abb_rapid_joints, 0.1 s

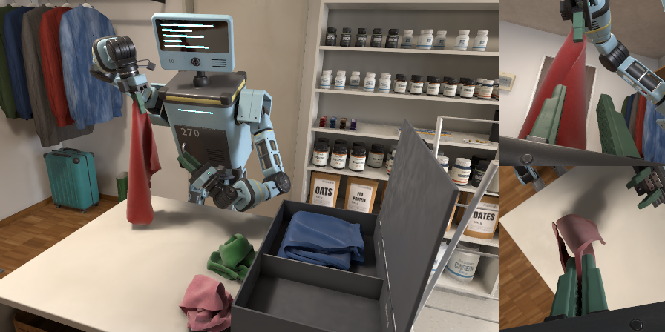R joints 146 15 -98 70 -46 99 -102, 478 -44 1240, -17 17 -97, 34 94 10, 3. L joints 41 28 -26 98 -18 59 -98, 459 107 1079, 3 -77 63, -100 -2 2, 33. Torso joints 445. Base. Camera 1453 667 1467, -90 -28 -35, -31 95 4
T_ROB_R: MoveAbsJ [146.3,15.3,-97.9,70.4,-45.9,99.4,-102.2], vmax, fine, tool0;
T_ROB_R: g_MoveTo 3.0;
T_ROB_L: MoveAbsJ [41.3,27.6,-26.2,98.1,-18.1,59.3,-97.8], vmax, fine, tool0;
T_ROB_L: g_MoveTo 32.5;
Set_torso [444.6];
Set_base [0.0,0.0,0.0];

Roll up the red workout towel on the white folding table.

T_ROB_R: MoveAbsJ [145.9,13.7,-96.6,69.1,-48.2,102.2,-110.1], vmax, fine, tool0;
T_ROB_R: g_MoveTo 0.0;
T_ROB_L: MoveAbsJ [40.0,28.7,-25.6,99.4,-18.6,58.2,-98.4], vmax, fine, tool0;
Set_base [0.0,-0.1,0.0];
